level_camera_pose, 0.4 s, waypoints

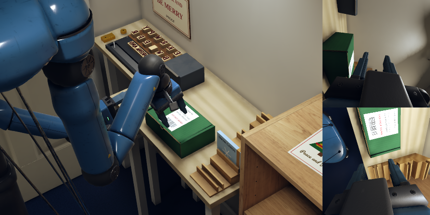R -41 1104 1255, 23 96 15, 80 -27 53, 60. L -182 1144 1403, 86 -21 47, -17 -98 -11, 40. Base. Camera 1284, -5 65 76, 100 7 0
R490776564523596515580473553060 L454786601586479547483402489040 B500500500

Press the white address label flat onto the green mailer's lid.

done
